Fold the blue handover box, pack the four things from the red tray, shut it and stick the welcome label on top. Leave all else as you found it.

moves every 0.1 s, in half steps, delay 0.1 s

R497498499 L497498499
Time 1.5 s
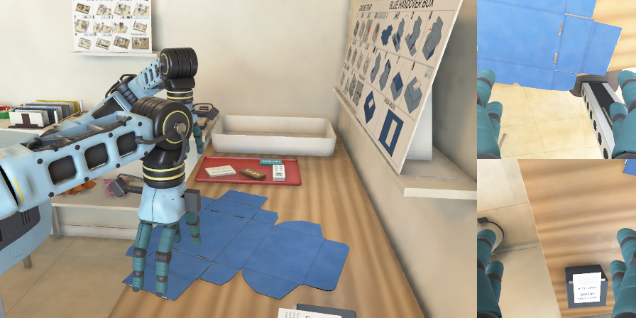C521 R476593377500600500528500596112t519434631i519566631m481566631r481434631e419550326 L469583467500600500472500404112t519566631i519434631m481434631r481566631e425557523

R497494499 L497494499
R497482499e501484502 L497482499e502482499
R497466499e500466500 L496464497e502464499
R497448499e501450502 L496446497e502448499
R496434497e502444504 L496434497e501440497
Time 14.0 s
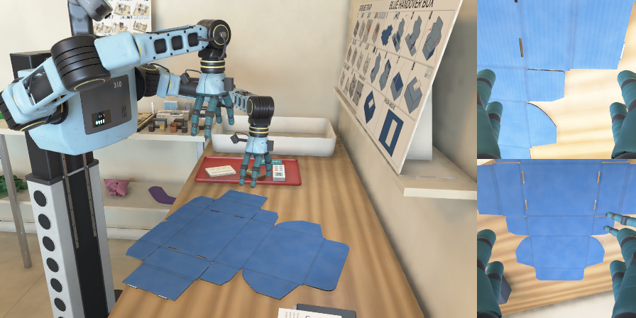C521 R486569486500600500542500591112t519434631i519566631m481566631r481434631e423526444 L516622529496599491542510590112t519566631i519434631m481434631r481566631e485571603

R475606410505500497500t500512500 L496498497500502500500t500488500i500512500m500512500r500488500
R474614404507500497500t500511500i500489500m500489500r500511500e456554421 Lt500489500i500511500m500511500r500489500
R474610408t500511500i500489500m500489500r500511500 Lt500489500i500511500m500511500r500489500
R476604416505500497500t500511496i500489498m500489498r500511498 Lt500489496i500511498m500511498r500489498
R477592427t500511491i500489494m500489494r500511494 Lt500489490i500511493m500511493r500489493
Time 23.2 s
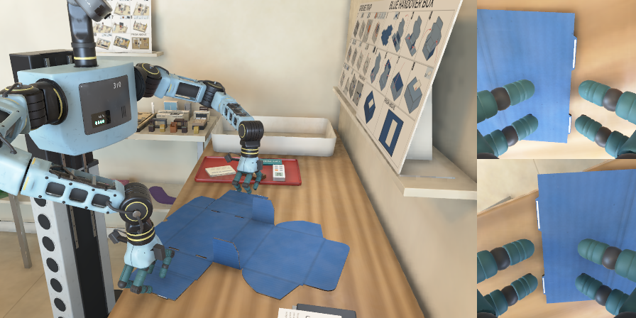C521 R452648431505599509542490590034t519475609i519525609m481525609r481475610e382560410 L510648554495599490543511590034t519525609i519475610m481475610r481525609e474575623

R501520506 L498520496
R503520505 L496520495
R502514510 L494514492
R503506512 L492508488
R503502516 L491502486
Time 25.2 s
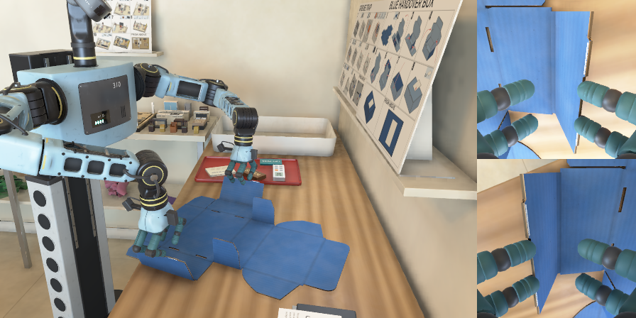C521 R459633445506599512542486590032t519476608i519525609m481525609r481477607e387556411 L504633540495599488542513590033t519524608i519475610m481475610r481524608e478574618

R512474530514500493500t500500501 L484474470484502508500
R496466495511500495500r500499502 L500466504489500505500t500500501r500500501
R474480450509500496500t500498501 L520478552491500504500t500501501r500502502
R458510420509500496500t500498501r500499501e434504487 L536508585491500504500t500502501
R454552411513500494500 L539552592487500506500
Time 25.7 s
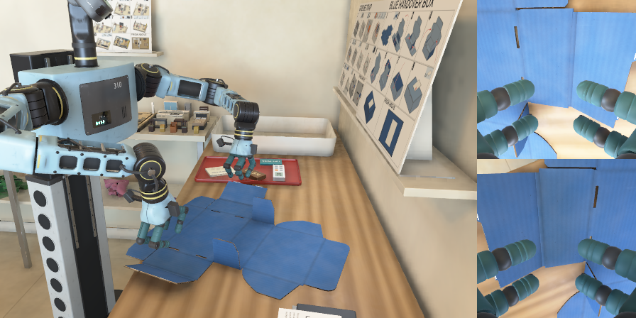C521 R460629447509597520541478588032t519476608i519525609m481525609r481476609e385556410 L503629538490597479542523588032t519523609i519475610m481475610r481523608e478573620

R462582420518500491500 L535582579482500509500
R478598453524500489500 L522598547476500511500
R495594489524500486500 L506594513475500512500m500499500
R511564528 L485564474
R524528560503502496500 L471528443496498500500
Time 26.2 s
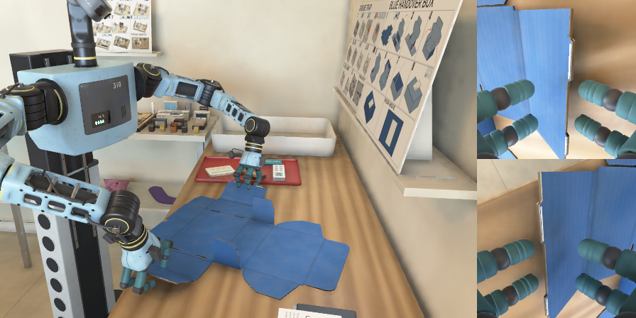C521 R454646434516592536539461583033t519475609i519525609m481525609r481476609e376562409 L509646550482592465540539583034t519525609i519475610m481475610r481525610e471575628

R531494576486500507500e563490508 L461494428515500491500
R533472579471500514500 L461474423528500485500
R531452570467500514500 L466452432533500485500
R528438560472500511500 L472438440527498487500e539490442
R524430555486500504500 L474430446513500494500
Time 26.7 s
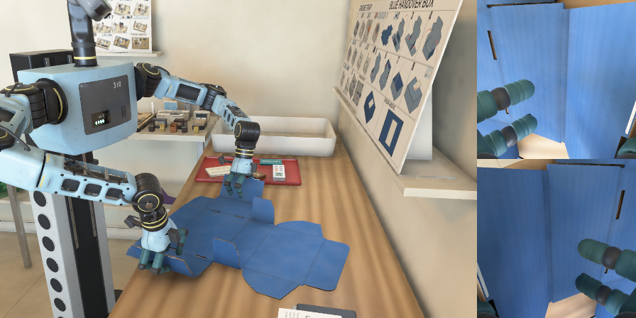C521 R461643449510597523541475588034t519475609i519525609m481525609r481475610e387560411 L502643536489597477542525587034t519525610i519475610m481475610r481526610e476578619

R523428553500500500500 L473428447499500498500
R524434560509500496500 L471434443491500504500r500499499
R528444564511500495500e527484510 L468444438489500505500
R531456571509500496500e543484517 L466456432491500504500
R533470575 L463470427
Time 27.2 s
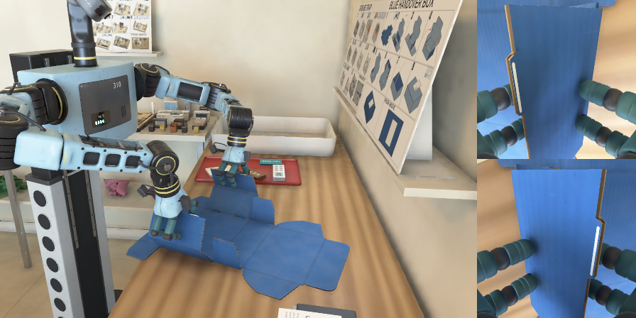C521 R466629461511597523541474588034t519475609i519525609m481525609r481475610e394556413 L496629524489597477541526587034t519525609i519475610m481475610r481525610e481576612

R534488577501500502500 L462488425500500500500
R533506575498500501500 L462506425r500499500
R531518570496500502500t500500501 L466518432504500498500
R526528561 L470528441504500498500t500500501r500500501
R517526541498500501500 L482526462m500501500
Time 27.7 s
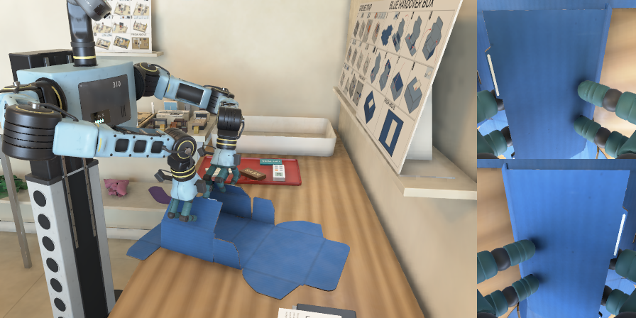C521 R473628476510597522541476588033t519476609i519525609m481525610r481476609e407554419 L489628509489597477541525588034t519525609i519475610m481475610r481524608e484578598

Rr500499501 Lt500500501i500501500r500501502
Rt500499501 L496504495
R495496498 L498496505t500501501r500501502
R478480464502500499500e467486478 L513480538498500501500r500501501e499502503
R461464426e431480457 L532464578r500501501e496474571
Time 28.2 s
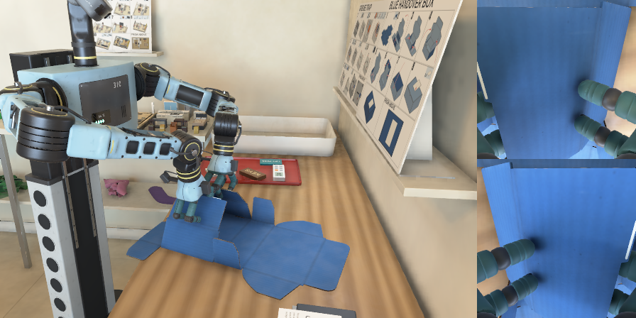C521 R475630479510597522541476588033t519475610i519525609m481525610r481475610e412556422 L488630506490597478541525588033t519525610i519476610m481476610r481525610e485580594

R442462397498500501500e407482449 L542462613502500499500
R426472389493500503500e401484454 L536472629507500497500t500500499i500499500m500499500r500501500
R404492404489500505500 L510490634511502495500r500500499
R385508426487500506500t500500499 L482506635513502494500
R372524454488500508500 L454524628512500497500
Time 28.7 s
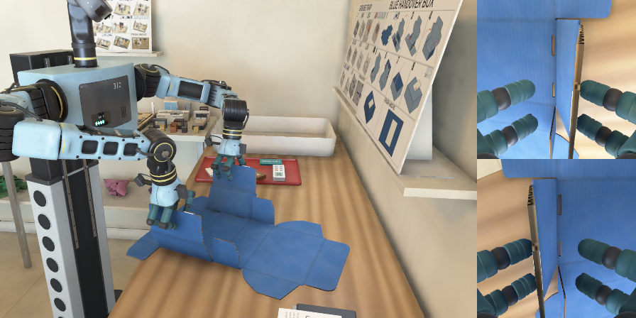C521 R461625459510598519542479588034t519475610i519525609m481525610r481475610e393552413 L494625529492598481542521588034t519525609i519475610m481475610r481525610e481574612

R370540477490500507500 L433540616512500497500
R379560502490500507500 L421560590512500497500
R398580524490500507500 L416578562512500497500
R442596545492500506500e529526504 L430596515510500498500
R483600557e576530511 L446600479
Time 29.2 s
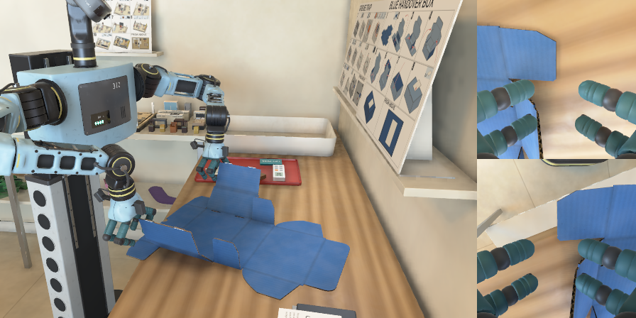C521 R438634456506599512542486590034t519475609i519525609m481525610r481475610e374556409 L481634549495599487543513590034t519525609i519475610m481475610r481525609e470571630

R504572547 L468574469
R506538526 L484538481
R498508510499500498500
R495500503
hold
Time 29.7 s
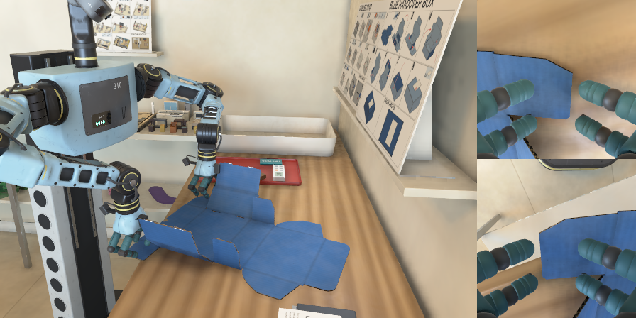C521 R436648464504599510543489590034t519475609i519525609m481525610r481475610e384560410 L474648546495599490543511590034t519525609i519475610m481475610r481525609e472578626

hold
hold
L500500500
R500498500 L501500502
R499498498
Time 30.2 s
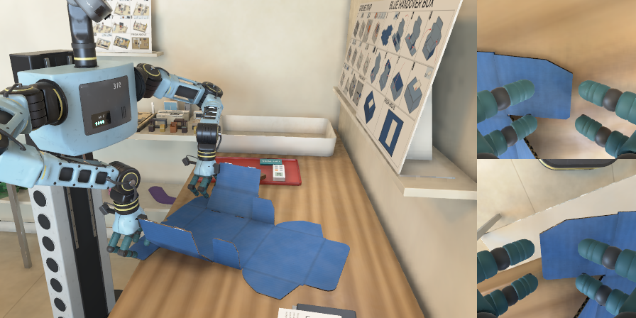C521 R436648464505599510542489590034t519475609i519525609m481525610r481475610e384560410 L474648546495599490543511590034t519525609i519475610m481475610r481525609e472578626

hold
L500500500
hold
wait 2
R502506504 L499506498
R503514505 L498514496
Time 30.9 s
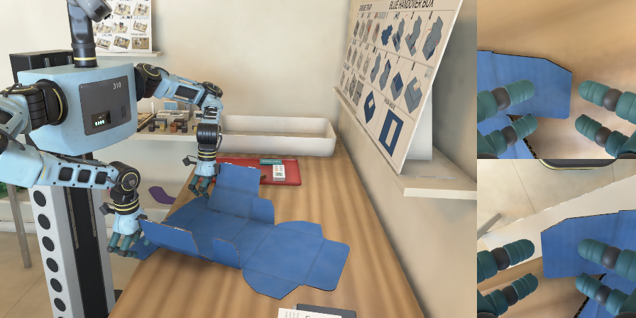C521 R436648464505599510542489590034t519475609i519525609m481525610r481475610e384560410 L475648546495599490543511590034t519525609i519475610m481475610r481525609e472578626

R503520505 L498520496
R503520505 L497520495
R503514507 L496514491
R503508512 L493508490
R505502515 L491502486
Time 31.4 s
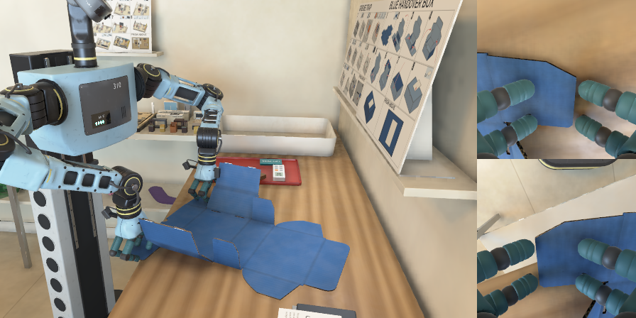C521 R437652465505599510543489590034t519475609i519525609m481525610r481475610e386562411 L475652544495599490543511590034t519525609i519475610m481475610r481525609e472580624

R505498515 L491500486t500500501
R506490513 L492492488
R505482511r500502499 L493484490
R505474511t500501500 L493476490
R503468512r500502498 L493468490
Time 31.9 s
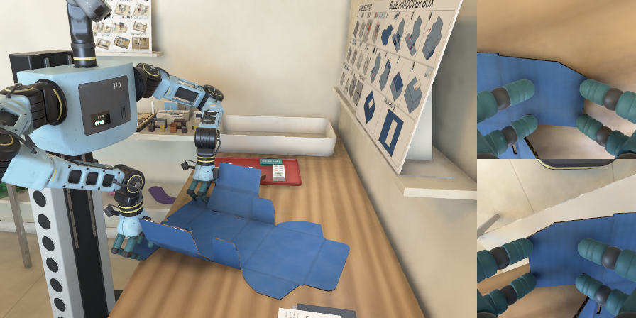C521 R438651467505599509543490590035t519473611i519525609m481525610r481473611e388562411 L474651543496599491542510590036t519527611i519475610m481475610r481527611e473581623

R503462516t500503498r500503497 L490464487t500497498r500497498
R507462519r500504497 L487462482t500497497r500496497e513490485
R510460526t500504497r500504496 L486460476t500496497
R513462532t500504496 L483460468r500496496
R516464539r500505496 L479462461t500496496r500496496
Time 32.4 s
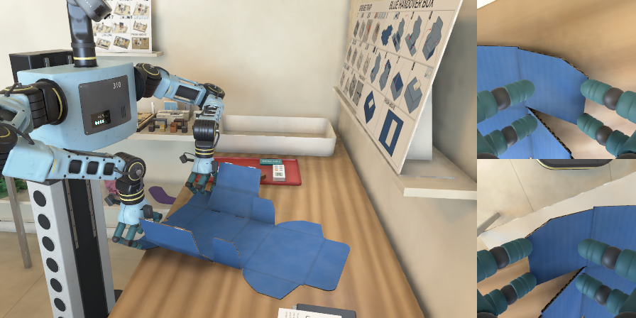C521 R438643468504600509543490590036t519473611i519525609m481525610r481473611e388559411 L473643541496600491542510590036t519527611i519475610m481475610r481527611e474578622

R519468544t500504497 L477468456
R521472550509500496500 L474474450491500504500t500497498r500497497
R523476553514500493500e526494508 L473478447486500507500r500498499
R525484557520500491500t500501500r500501500e521498508 L471484443480500509500r500499500
R526490559522500490500t500500501r500500501 L470492441478502510500t500499501r500500502
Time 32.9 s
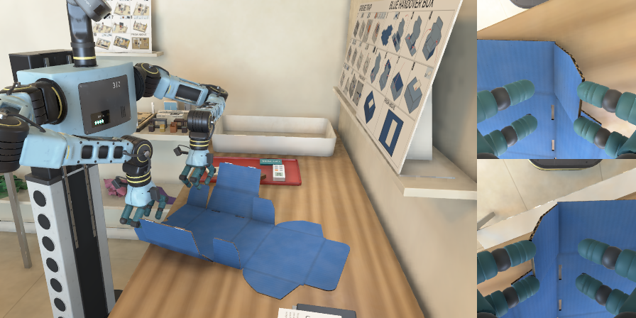C521 R442634477505599512542487590032t519477607i519525609m481525610r481477607e394556413 L469634533495599488542513590033t519523607i519475610m481475610r481523607e478579615

R526500559522500490500r500499502 L471502443478500510500t500500501r500502502
R526510559524500489500t500499502r500498502 L471510443476500511500
R524522555523500487500t500498502r500497503 L473522447476500511500t500503502r500504503
R521532550523502487500t500497502r500496503 L475532452476500509500t500504502r500505503
R514546535518500491500t500496503r500495503 L481546465481500507500t500505503r500506504
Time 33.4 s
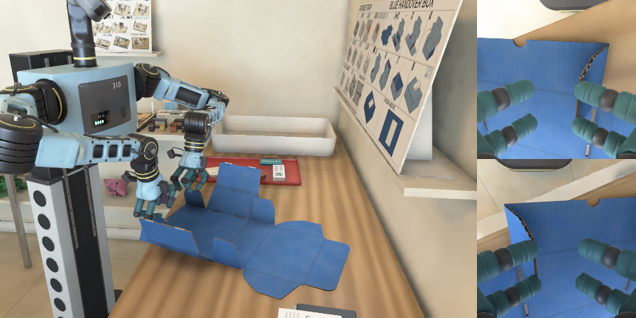C521 R448633488511596525541473587030t519478607i519525609m481525610r481478607e400559415 L464633521488596476541527587030t519521607i519475610m481475610r481522607e479583610

R508558523513500494500t500495503r500494504 L488558479487498506500
R506558513t500498501r500496502 L492558488t500502501
R502552508r500499500 L493554494t500499500r500502501
R499536507 L494536496
R498512505 L495512498
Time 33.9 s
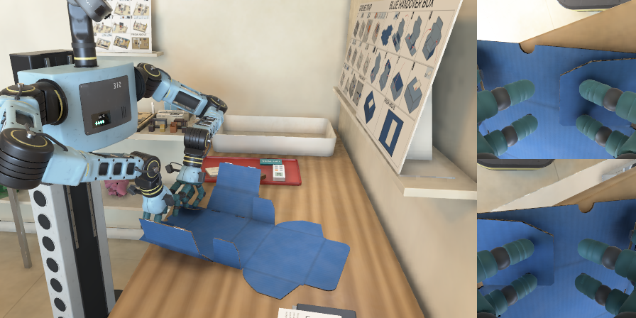C521 R451645494516593534539462584034t519474610i519525609m481525610r481474610e401566417 L461645515483592466539538584035t519526610i519475610m481475610r481526610e476589610

R498468501496500502500t500501499e507478501 L498468501504500498500
R497426495493500503500r500501500e502454495 L500426509509500496500r500501500
R504400480482500509500i500501500 L501402526522502490500
R518402467471500514500 L500402547540502486500r500500499
R559432452460500519500 L489434576562502482500r500499499
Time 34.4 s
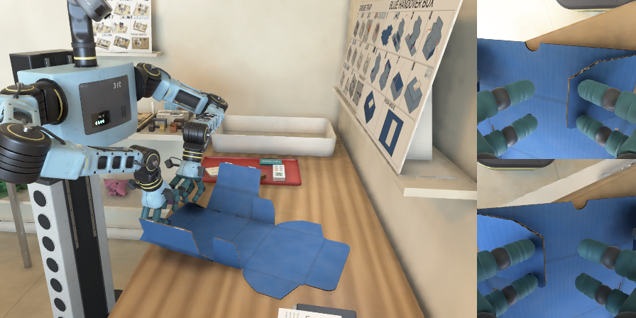C521 R451637493515594532540465585033t519475609i519525609m481525610r481475610e401561416 L461637517485594469540535585034t519525610i519475610m481475610r481526611e478586610

R599472442457500520500 L480470598576502478500e534468435
R625514441462500518500 L485500589566502480500e521484450
R629544446473500513500 L493512565544500486500e510494475
R626564447481500507500 L502516541522500494500
R615574453485500505500 L504518527
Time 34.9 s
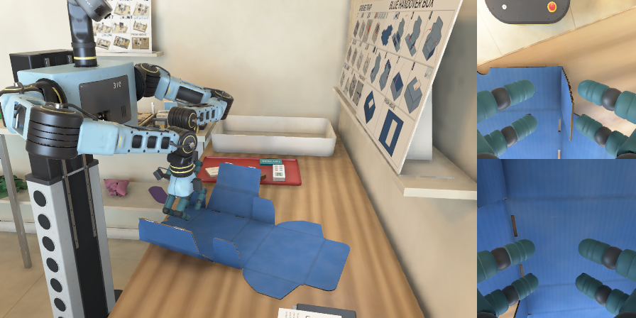C521 R470633481502600507543493590033t519475609i519525609m481525610r481475610e417556426 L459631534498600510543492590034t519525610i519475610m481475610r481526610e483580601

R579574467489500501500 L503522516
R541570483e527538538 L500524509
R512548492e510522517 L496518502
Re503508505 L496508500
R497506499
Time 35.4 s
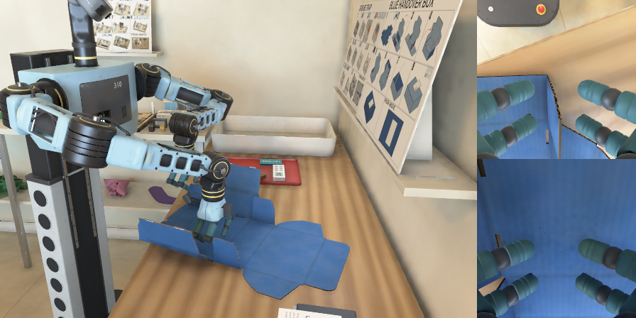C521 R486647475499600500543500590033t519475609i519525609m481525610r481475610e426564436 L460635537499599513543488590034t519525610i519475610m481475610r481526610e482581603

hold
hold
hold
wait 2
R496498500
L496500500
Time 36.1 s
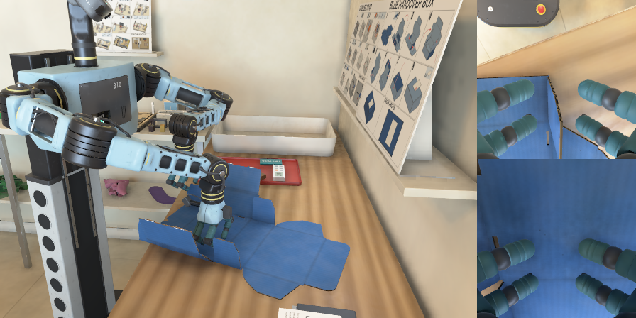C521 R486649474500600500543500590033t519475609i519525609m481525610r481475610e426564436 L460636537499599514543488590034t519525610i519475610m481475610r481526610e482582603

hold
hold
hold
Lt500495505i500504503m500504503r500496503
Lt500494506
Lt500493506i500505503m500505503r500495503
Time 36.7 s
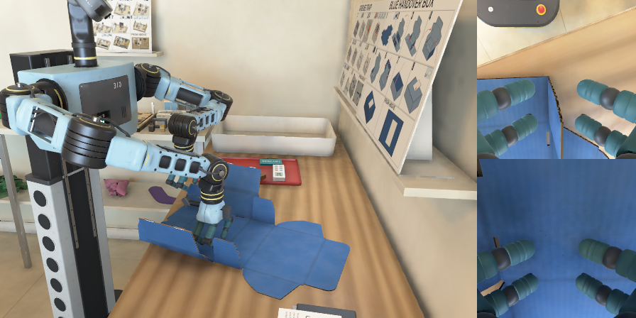C521 R485649474500600500543500590033t519475609i519525609m481525610r481475610e426564436 L459636537499599514543488590031t519523612i519476611m481476611r481524611e482582603

Lt500493506i500505503m500505503r500495503
Lt500495506i500505503m500505503r500495503
Lt500498506i500505503m500505503r500495503
Lt500503507i500505503m500505503r500495503
Lt500507506i500505502m500505502r500495502
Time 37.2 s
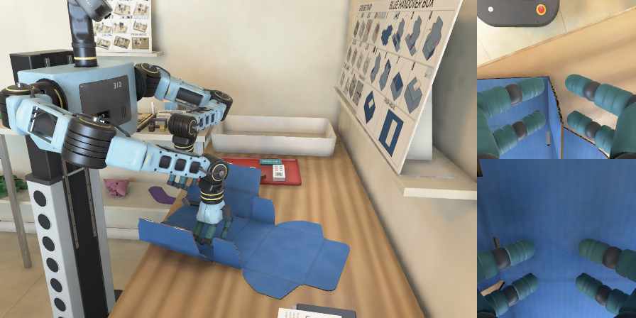C521 R485649474500600500543500590033t519475609i519525609m481525610r481475610e426564436 L459636537499599514543488590017t519515622i519483615m481483615r481517615e482582603

Lt500508506i500505502m500505502r500495502
Lt500509505i500503502m500505502r500495502
Lt500507504i500501503m500505502r500495502
Li500499503m500506502r500494502
Li500498503m500506501r500494501
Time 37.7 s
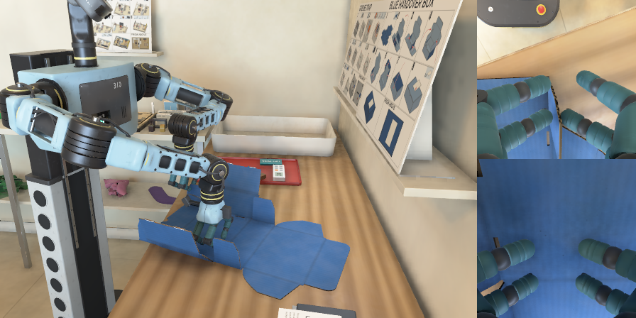C521 R485649474500600500543500590033t519475609i519525609m481525610r481475610e426564436 L459636537499599514543488590024t519527630i519487619m481489618r481511619e482582603

Li500497503m500506501r500494501
R498500501t500498502i500502501m500502501r500498501 Li500497503m500506501r500494501
R498502501t500488510i500511509m500511509r500488509 Li500497503m500506501r500494501
R498506501 Li500497503m500506501r500494501
R498510501 Li500497503m500506501r500494501
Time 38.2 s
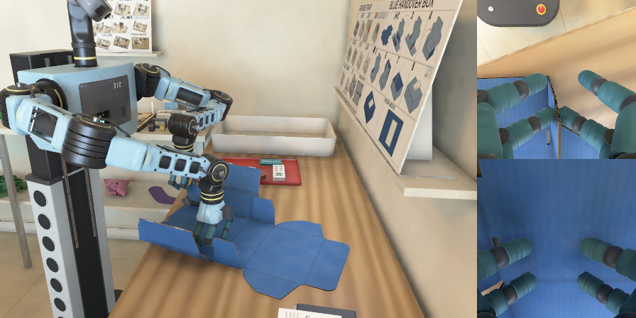C521 R485649474500600500543500590044t519469615i519530614m481530614r481470614e426564436 L459635537499599513543488590029t519528631i519483623m481493622r481508623e482582603

R500510500 Li500497503m500506501r500494501
R500512500 L499502498i500497503m500506501r500494501
R500516500i500501501m500501501
R500518500t500499501i500502501m500502501 L506496493502500504500
Rt500499501 L516488488503500505500
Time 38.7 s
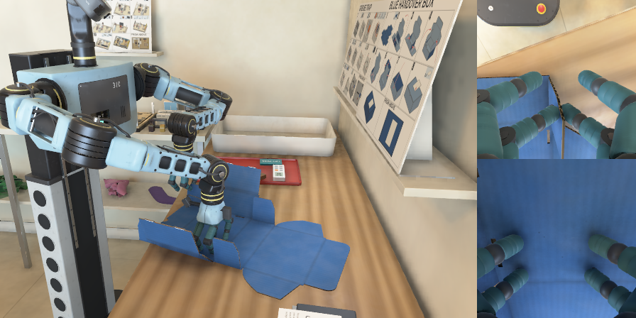C521 R486649475500600500543500590055t519464618i519535618m481535618r481464618e426565437 L459635537499599513543488590033t519528631i519479627m481497624r481511628e482581603

Rr500498501 L529480482503498507500
Ri500503502m500503502 L539474475503498507500
Rt500498502 L544476472503498507500
Rm500504502r500498502 L550478470504498509500
R497518499i500504502 L553484473505498511500
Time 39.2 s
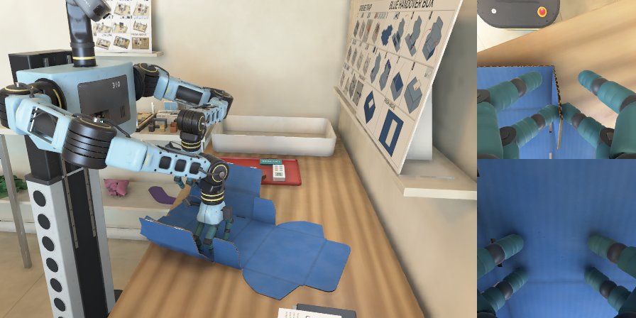C521 R486649475500600500543500590055t519464618i519535618m481535618r481464618e426565437 L465631533494599516543488590033t519528631i519479627m481495626r481510628e483580599

Ri500504502 L555488472506498513500e512480470
Rm500505502 L555496472507498514500e514472469
Ri500504502 L557502471507498514500e512476465
Ri500505502r500498501 L555510472507498514500e507488463
Rt500497501m500505502 L552518475507498514500i500495503m500503501
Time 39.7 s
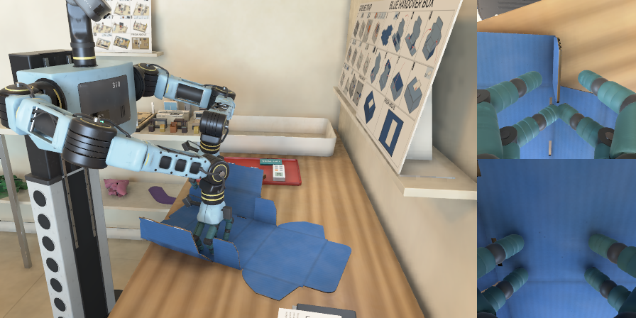C521 R486649475500600500543500590055t519464619i519536619m481535619r481464619e426565437 L477629528483596521542488590033t519528631i519479627m481497625r481507627e486576593

L549526477507498514500m500502501
Ri500505502r500497501 L545532479505498511500
Rm500506501 L531526485503500507500i500496502
Rt500496501i500506502 L516514492
hold
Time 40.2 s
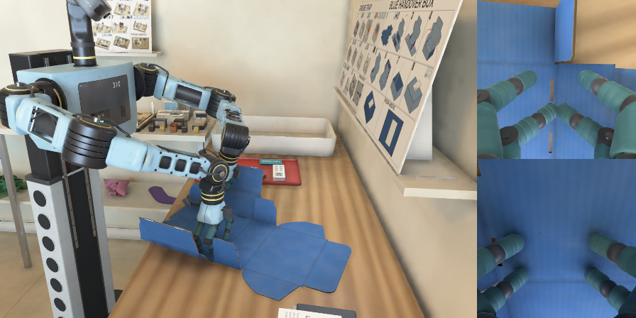C521 R486649475500600500543500590055t519464619i519536619m481536619r481464619e426565437 L485634523474593525543488590039t519528631i519473630m481495628r481508628e486577585

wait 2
Ri500507502
Rm500504502
Rt499496502r500497501 L501502497
L503502496
Ri500508502
Rt500495502r500497501
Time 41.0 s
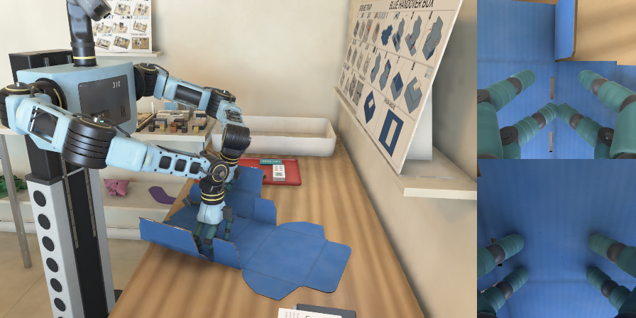C521 R486649475500600500543500590056t518464619i519536619m481537619r481463619e426565437 L486635523474593525543488590040t519528631i519472631m481495628r481508628e486577584

hold
hold
Rt500495501 L494466501497504499500t500507493i500493490m500484498r500515497e507480506
Rm500504501 L485438501495514498500t500500482i500499482m500476485r500521485e512458512
L468438493484540494500i500501483e511458519
Ri500506501 L451460485471570489500t500496486i500504486m500487486r500511487e507470519
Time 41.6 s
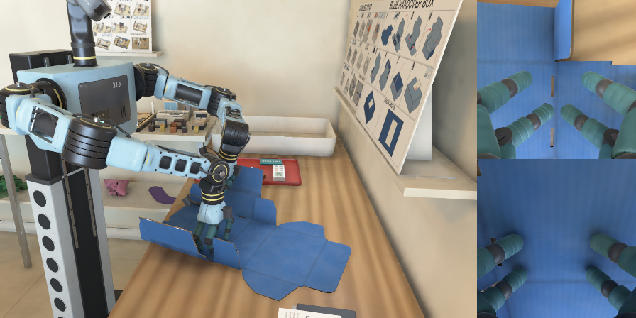C521 R486649475500600500543500590057t518464619i519537619m481537619r481463619e426565437 L486632523475594524544489589045t519531628i519470628m481490627r481512626e487574585

Rm500503501 L440480480463590487500t500498494i500504492m500498491r500502492
Rr500498501 L434490478462598485500t500498497i500502496m500500496r500500496
L434502472470602483500t500498498i500502498m500501498r500499498
L431514462478604482500t500498499i500502499m500501499r500498499
Ri500505501 L428522455486606480500t500494497i500509496m500508496r500491496
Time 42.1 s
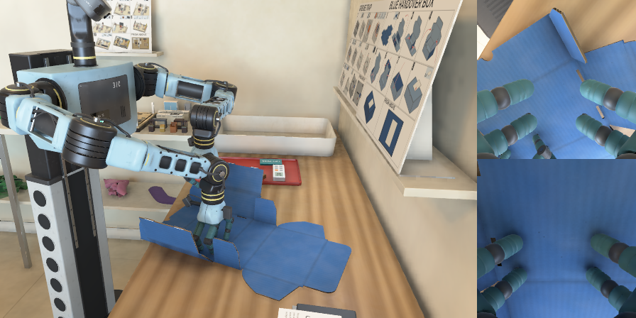C521 R486649475500600500543500590058t518463619i519537619m481537619r481463619e426565437 L474625519497600509588498547036t519526611i519474610m481474611r481526611e488571589

Rm500503500r500499500 L426528451490606478500t500498499i500503499m500503499r500497499
L426530451492606477500t500495497i500508496m500508495r500492495e499498441
L427534448491600476500t500503501i500496501m500497501r500504501
Rt501496501 L422550442488572470500m500496501
Ri500504501 L416566434486540465500
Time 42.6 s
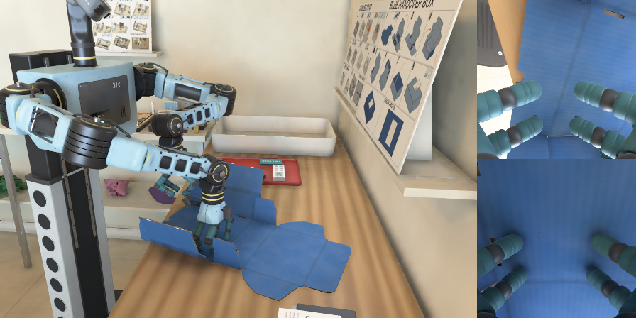C521 R486649475500600500543500590058t518463619i519537619m481537619r481463619e426565437 L459631509516599496594484472024t519521608i519481607m481480608r481519607e487571577

Rr500500501 L420582434482514462500
L435588438479504461500
Rt500497501 L464584451480500467500
L489572463484500475500e459548460
Ri500503501 L512546474489498485500e479532488
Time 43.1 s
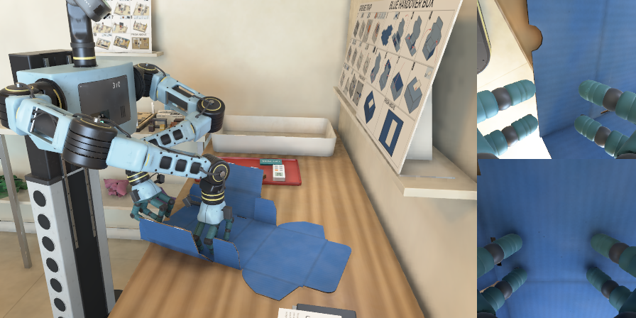C521 R486649475500600500543500590058t519463619i519538619m481537619r481463619e426565437 L445646496538591482581458458033t519525610i519476609m481475610r481525610e478580555

Rm500502500 L525522482
Rr500501500 L525496488497498499500
L517478494502500504500
Rt500498501m500501500 L520468504503500507500
Ri500502501 L528468513504500509500
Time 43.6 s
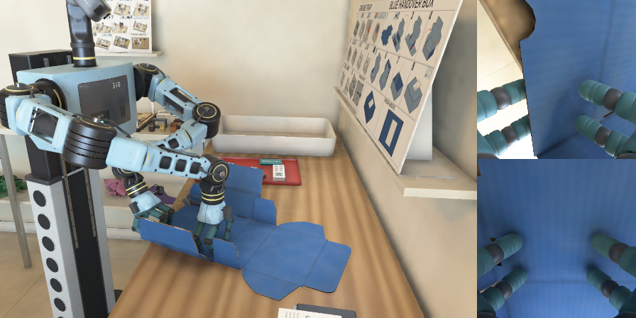C521 R486649475500600500543500590058t519463619i519538619m481537619r481463619e426565437 L447652491545586477577450461036t519525610i519473611m481474610r481525610e476583554

Rt499498501 L540474530505498511500i500504497
L552480544508500512500i500506495
Rm500499500r500500501 L563484554508500512500i500509493m500503498
L576482557510502511500i500512490m500503497
Ri500500501 L560476543511502519500i500505495m500504496
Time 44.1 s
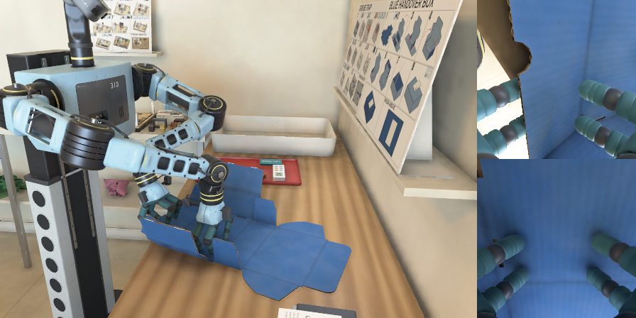C521 R486649474500600501543499590058t518464619i519538619m481537619r481464619e426565437 L453646497538591481581458460036t519525610i519473612m481473611r481525610e482579563

Ri500501501 L556468525514500524500
L554470508518500534500
Rt500497502 L557476493521500539500
Rt500496502i500500501r500501501 L551494487519500540500
L543514484517498536500m500502498
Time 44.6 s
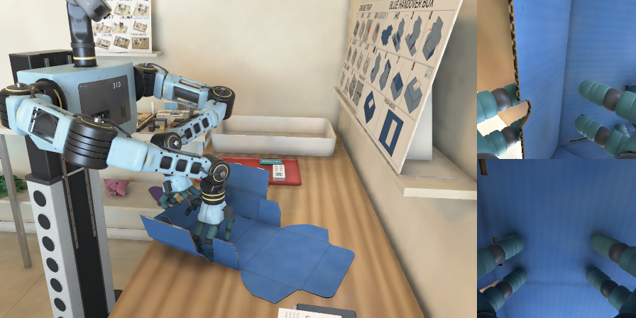C521 R486649475500600500544500590057t518464619i519538619m481537619r481463619e426565437 L464642503519598491587479455033t519525610i519476608m481475609r481525610e486573574

L528536489512498530500i500501500
L516548492510498522500m500502499
Rt501495501 L507548497507498514500
L503540496i500500501
Ri500499500 L503536496502498504500m500501500
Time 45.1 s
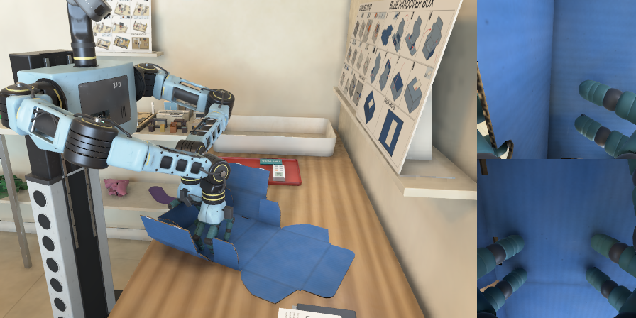C521 R486649475500600500543500590057t518464619i519538619m481536619r481463619e426565437 L469648501499600500589501454033t519525610i519476608m481476609r481525610e485576573

L505542496504498503500
Rr500501500 Li500500501
R505504496i500499501 L505502496500500500500
L506504495500500500500i500500501m500501501
hold
